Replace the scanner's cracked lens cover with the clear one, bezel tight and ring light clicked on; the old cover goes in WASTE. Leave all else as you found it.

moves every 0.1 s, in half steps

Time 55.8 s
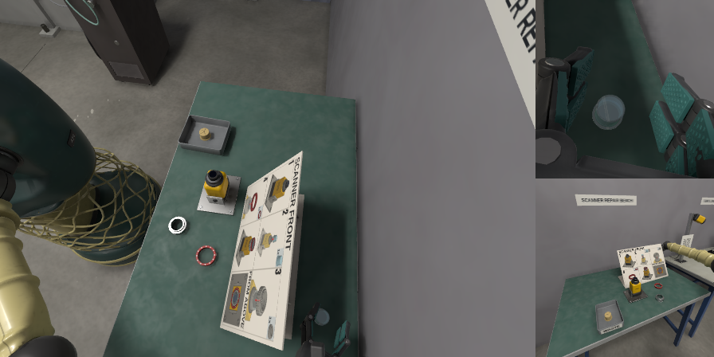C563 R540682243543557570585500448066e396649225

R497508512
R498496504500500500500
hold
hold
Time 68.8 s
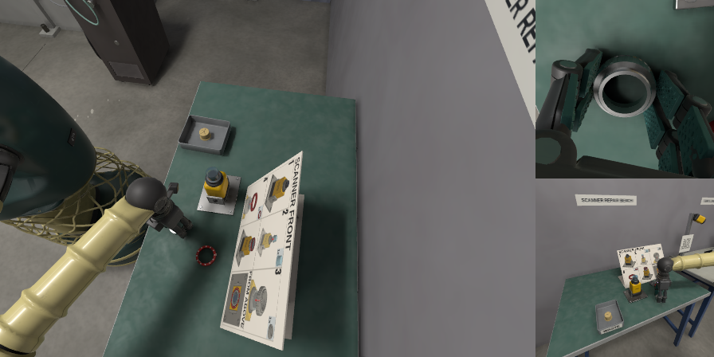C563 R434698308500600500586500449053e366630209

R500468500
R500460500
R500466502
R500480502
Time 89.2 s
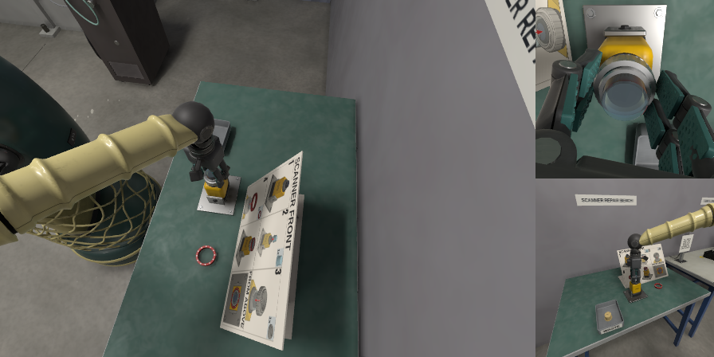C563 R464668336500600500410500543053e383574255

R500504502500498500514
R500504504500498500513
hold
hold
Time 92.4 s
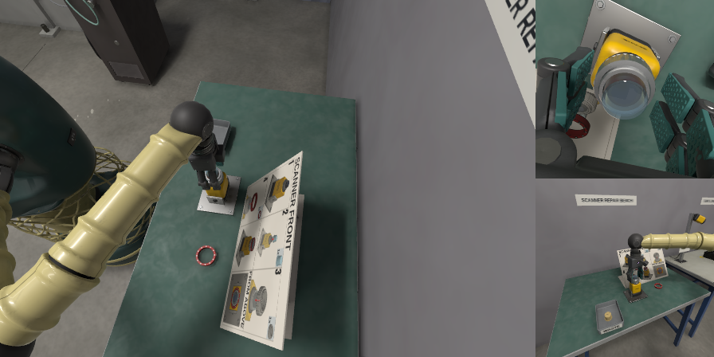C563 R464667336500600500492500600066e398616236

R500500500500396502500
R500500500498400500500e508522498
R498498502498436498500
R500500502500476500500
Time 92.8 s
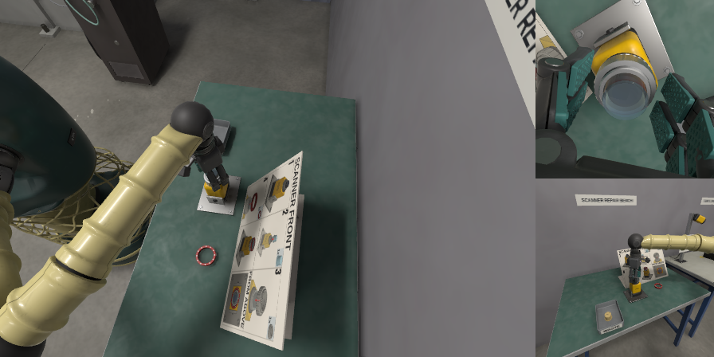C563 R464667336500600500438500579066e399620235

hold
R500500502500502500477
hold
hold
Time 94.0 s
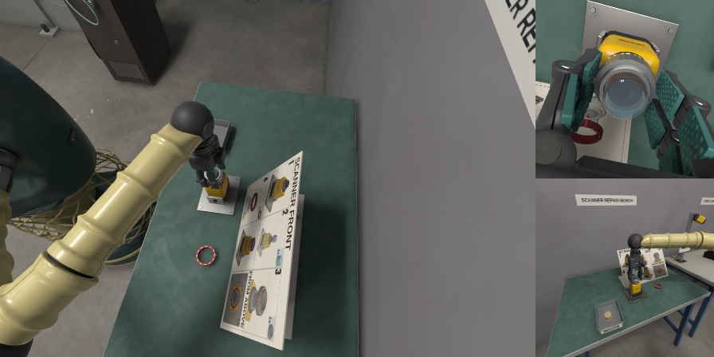C563 R464668336500600499529500596053e397615236

R498502502502604500500
R498502502502602500500
R498502502502602500500
R498502502502602500500e494486502
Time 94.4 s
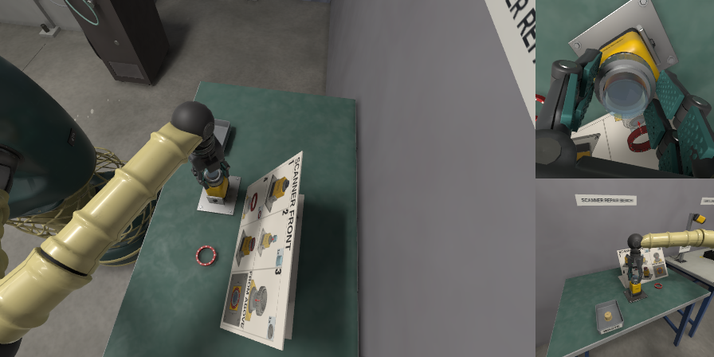C563 R464668336500600499588501548053e396611237

R500502502502602500500
R500502504502604498500
R500502504502604498500
R500502504502602498500
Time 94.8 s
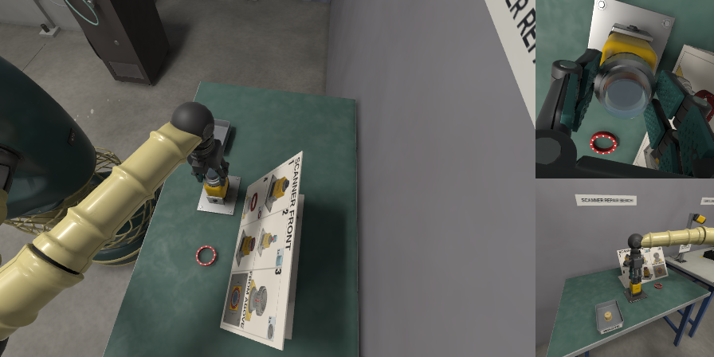C563 R464668336500600500596500473053e394606238

R500502504500602500500e494482504
R500502504500602500500
R500502504500602500500
R500502504500604500500
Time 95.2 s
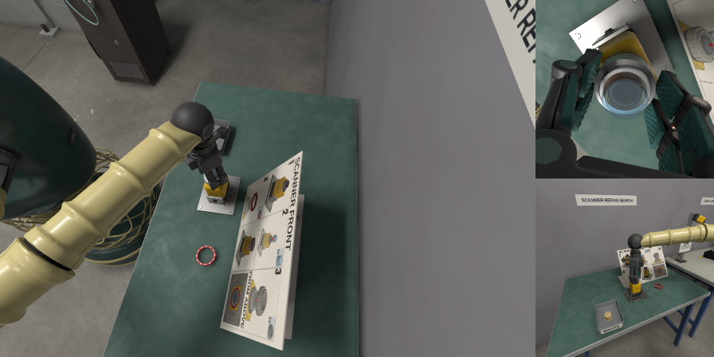C563 R464668336500600500550500414053e393602239

R502502504502604500500
R502502502502602500500
R502502502502602500500
R502502502502600500500e490476509
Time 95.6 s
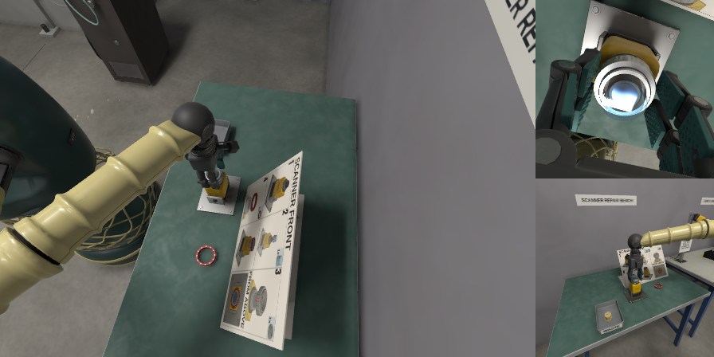C563 R464668336499600500478500402054e390595242

R498502502500568500500
R500500504500530498500
hold
hold
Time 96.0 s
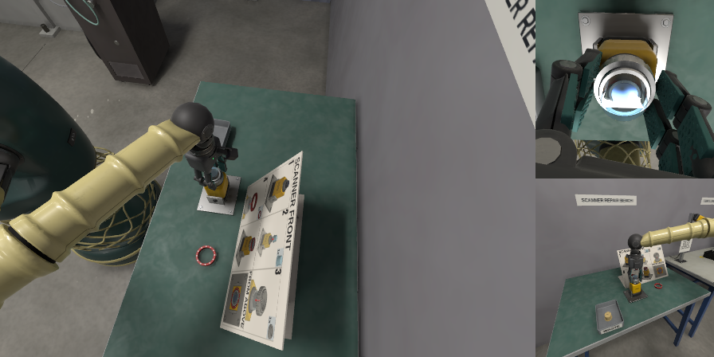C563 R464668336500600500460500408053e390593243

R500500502500506500519
hold
hold
hold
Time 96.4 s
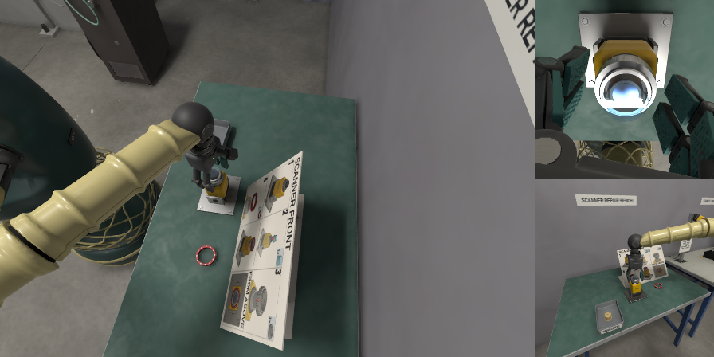C563 R464668336500600500458500409073e390593243

R500496502
R500470502
R498438498500500498506
R497420482501498490500
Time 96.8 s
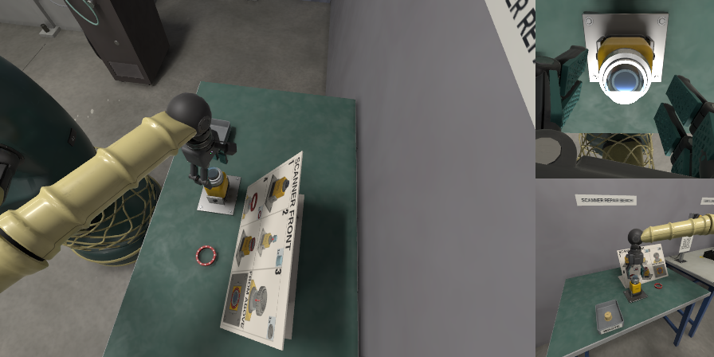C563 R464659336502600500458501409079e388591243

R498422460501496480500
R497456432500494470500e439518433
R496496414498492466500e432544413
R497526408496492466500e432560411
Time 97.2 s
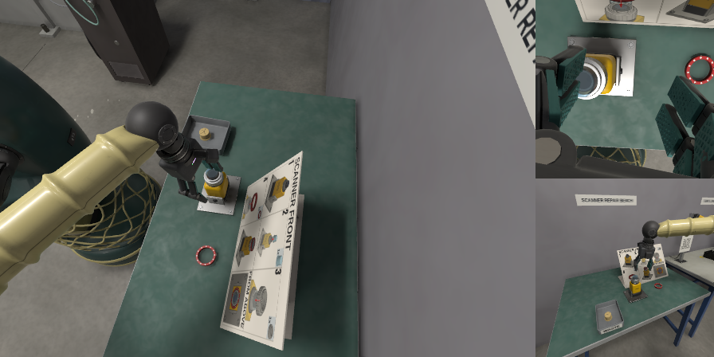C563 R463653320524597500464509407079e375594229

R494540412492492466500
R492550419490494463500
R490556423488494465500
R490562425486496467500
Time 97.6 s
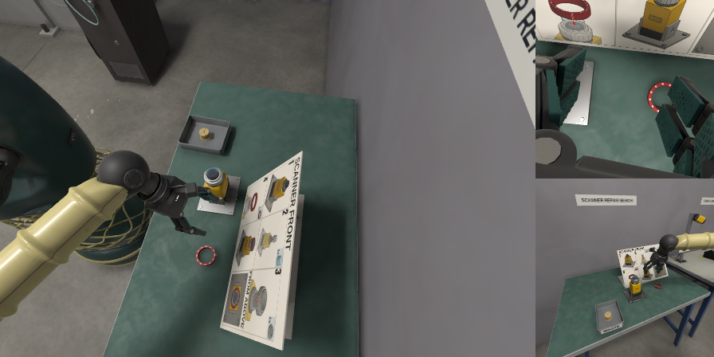C563 R461664302548588495471510405079e360610212

R491568431484496467500
R489570437482496467500
R487572445480498469500
R486568455483500475500
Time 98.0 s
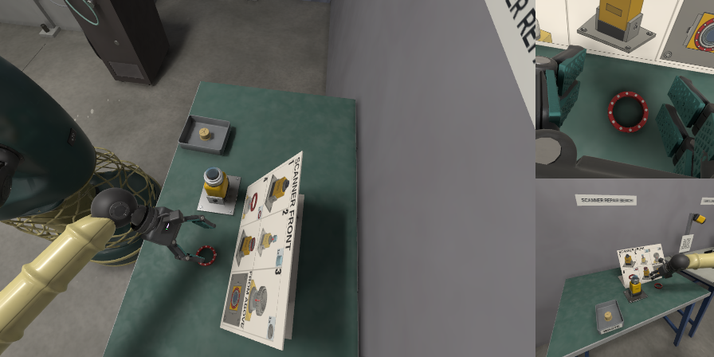C563 R458679289567573485475503403079e350631201

R490560467487500481500
R493536482493500490500
R496512494
R498500500498500500500
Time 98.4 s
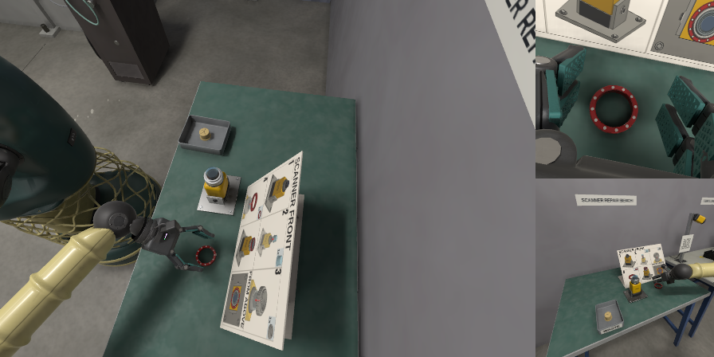C563 R457685285572568482476501403079e345641198

R500500502
R500502502
R506518498
R512534497
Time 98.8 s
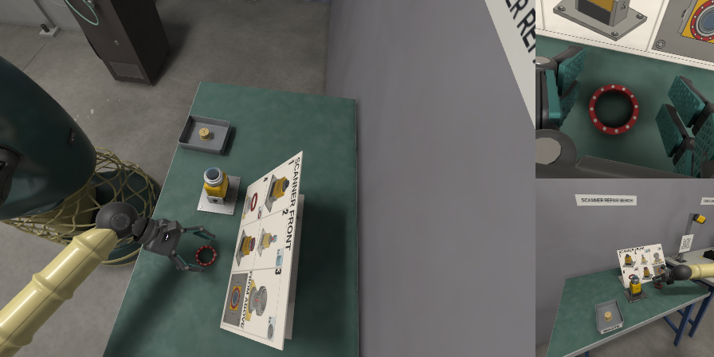C563 R458688285571568482476500403079e346641198

R510540499
R504534500
R500522502
R500514502
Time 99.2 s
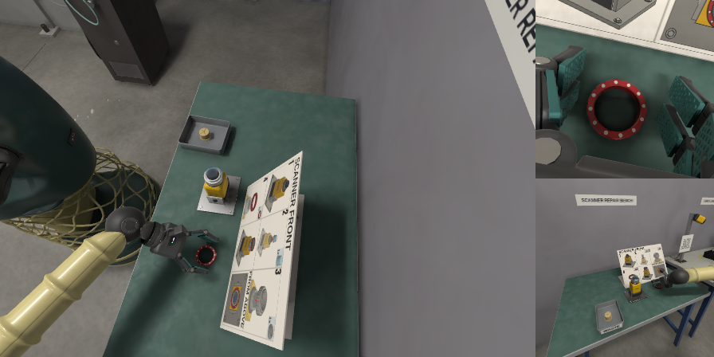C563 R459695285571568482476500403079e347641199

hold
R500502500
R498500500500500500468
hold
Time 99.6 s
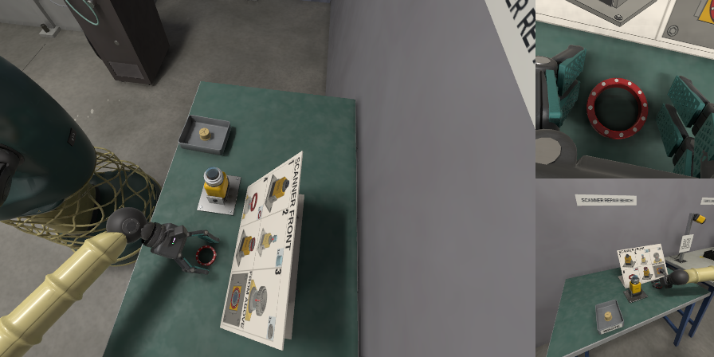C563 R459696285571568482476500403074e347641199

hold
hold
R500496500
R500484500
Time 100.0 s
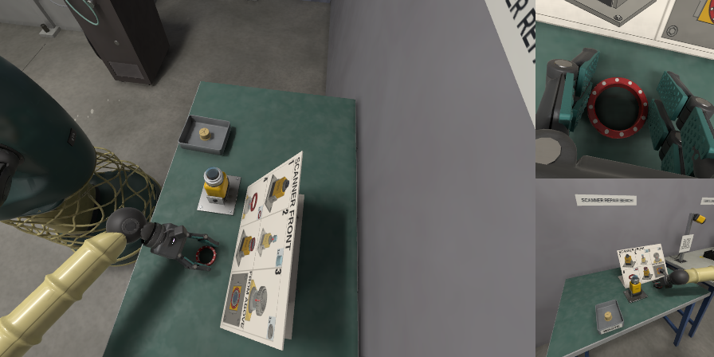C563 R459695285571568482476500403058e347641199

R500468502
R500462502
R500464502
R500478502
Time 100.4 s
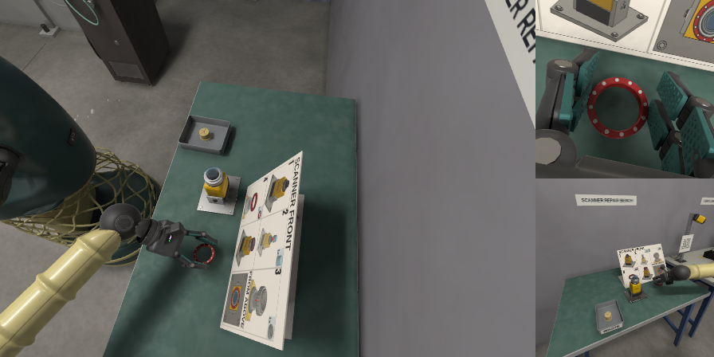C563 R459688285571568482476500403058e346640199

hold
hold
hold
R501472518500496500500
R502444538500492500500
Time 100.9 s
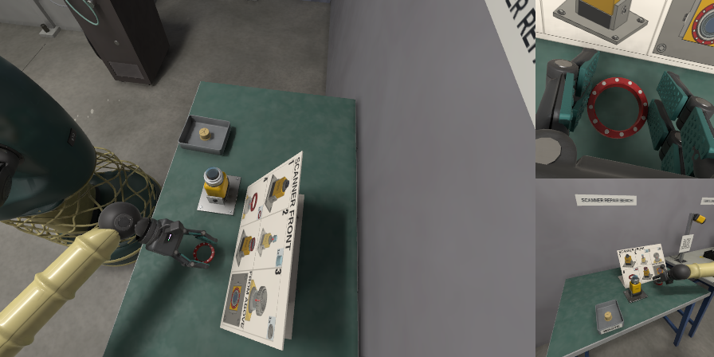C563 R459685286572567483477500403058e347638199

R503428556500490500500
R505422564500488500500
R507420568500484500500e529432529
R508422573500484500500e530432532
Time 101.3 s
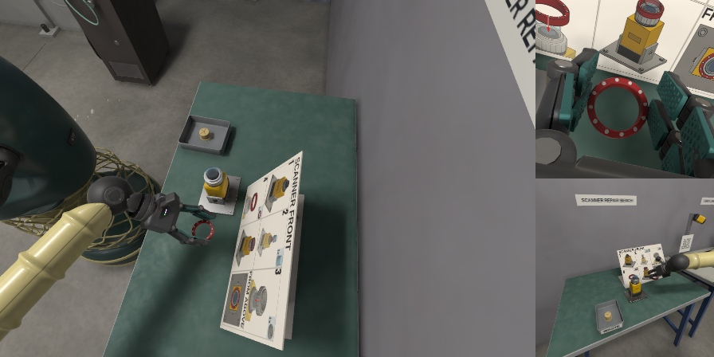C563 R461669299573568489486500401058e353624205

R508428577500484500500
R508432582500484500500
R508438586500484500500
R510448589500484500500
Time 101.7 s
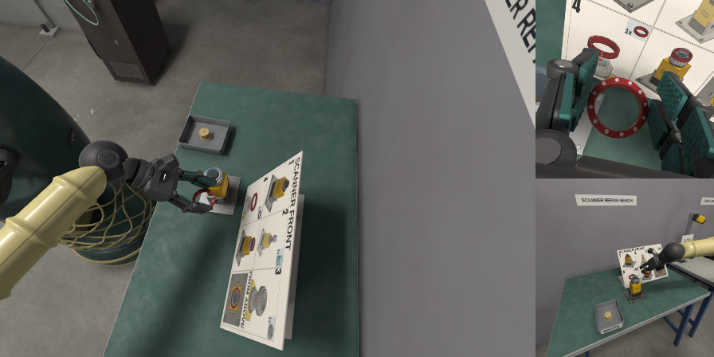C563 R463654317573568497497499400058e361607214

R509464595502484500500
R507486592502486500500
R507514566500490500500
R502532536500494498500
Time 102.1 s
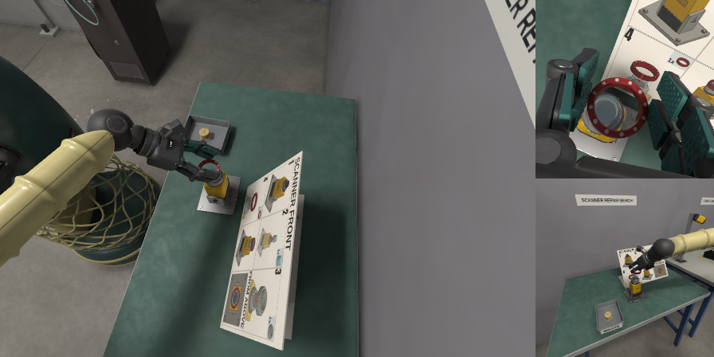C563 R465651335573568504506499400058e370595225

R499526512
R500510502502498500500
hold
hold
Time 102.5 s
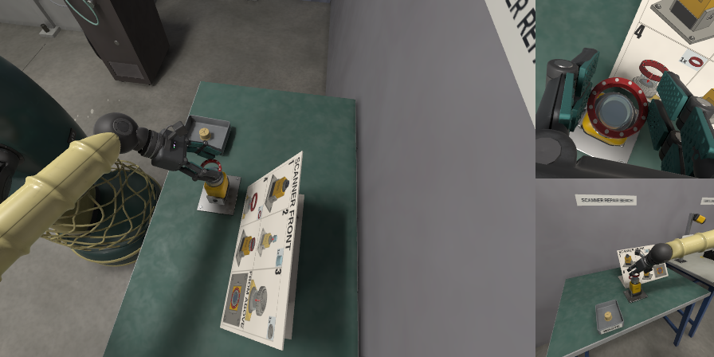C563 R465654336573568506508500400058e371596226

R500516500
R500530500
R500530500
R498520500
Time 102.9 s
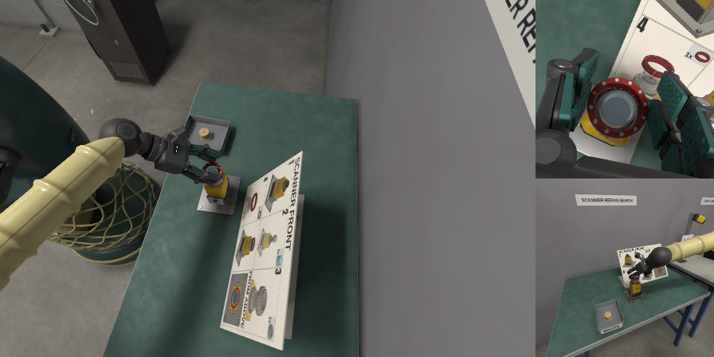C563 R465659336573568506508500400058e373597226

R498514502
R500512502
R500512500
R500516500
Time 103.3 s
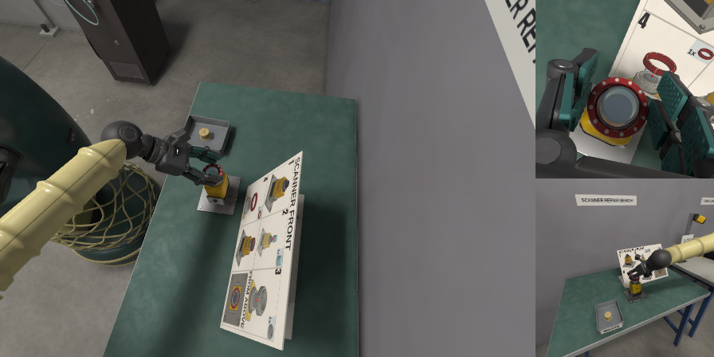C563 R465661336574567506508500400058e373598226

hold
R500508502
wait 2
R500502502
R500498502
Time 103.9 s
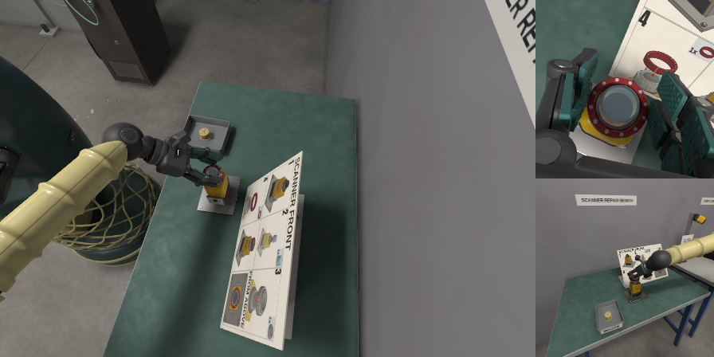C563 R465662336573568506508500400058e373598226

hold
hold
R500496502500500500526
hold
hold
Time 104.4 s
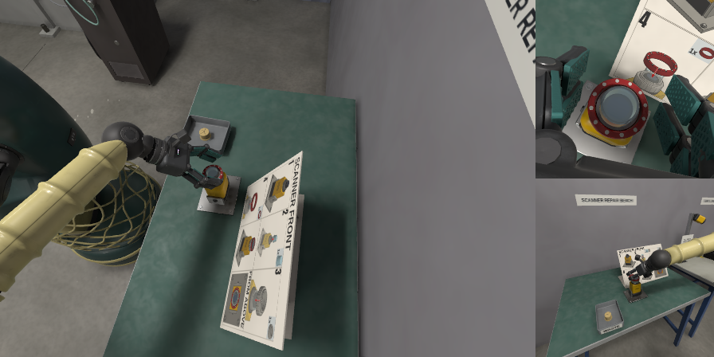C563 R465661336573568506508500400083e373598226

R498500502
hold
hold
R500482500
R498452500e486492497
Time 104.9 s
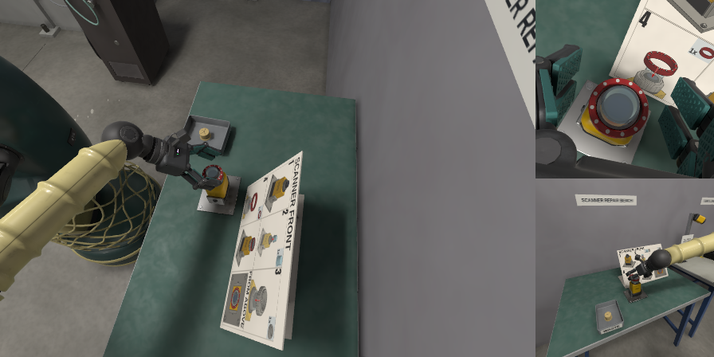C563 R465660336573568506508500400084e373598226

R480430499
R454422498
R432426495
R420436492
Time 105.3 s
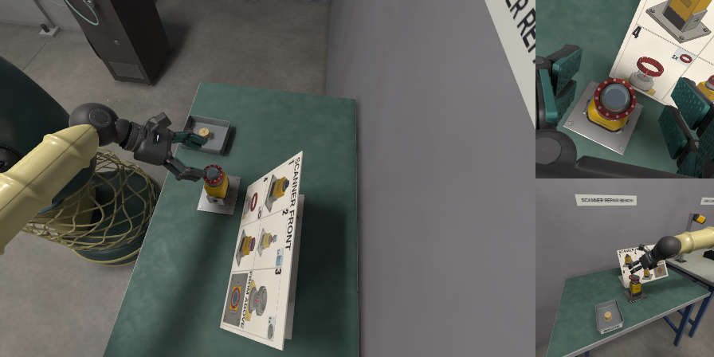C563 R456644336573568506508500400084e365595223

R422448492e461508474
R432460495e481524475
R454476496e491520484
R480490497e496508494
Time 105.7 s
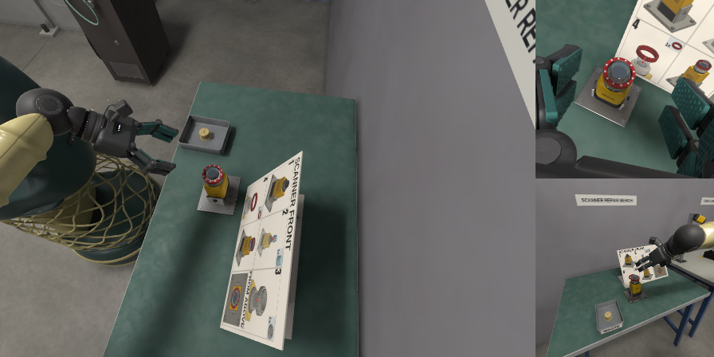C563 R442635334574567506508500400084e359598218

hold
hold
hold
hold
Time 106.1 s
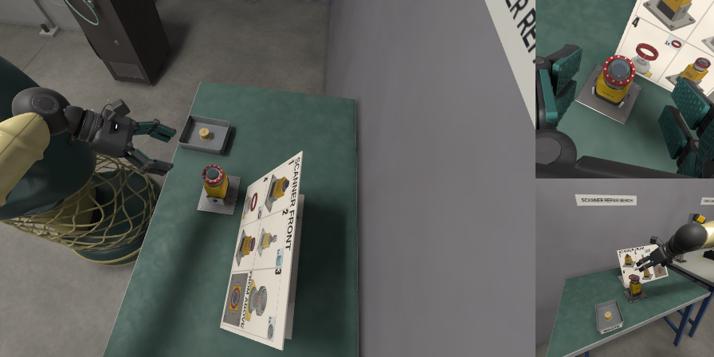C563 R442635334573568506508500400084e358598218

hold
hold
hold
hold
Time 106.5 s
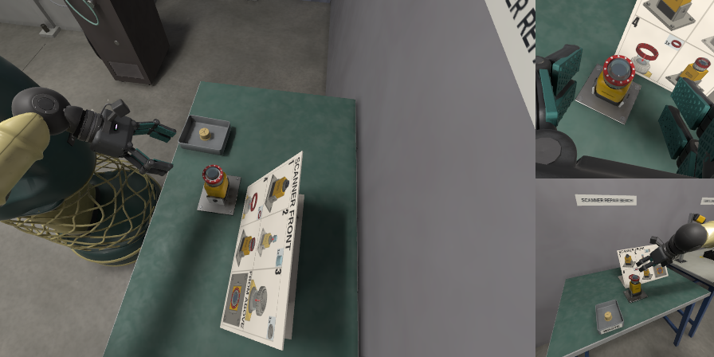C563 R442635334573568506508500400084e358598218

hold
hold
hold
hold
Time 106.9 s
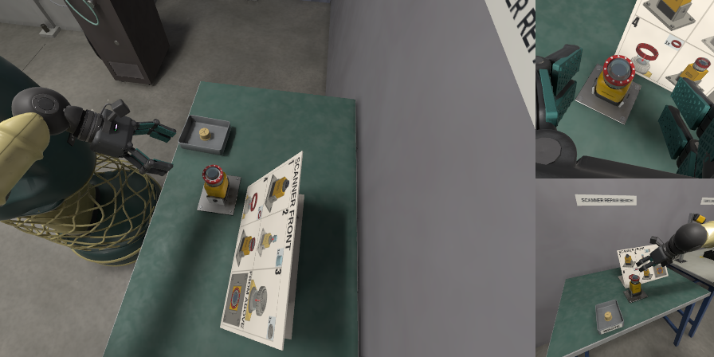C563 R442635334573568506508500400084e358598218

done
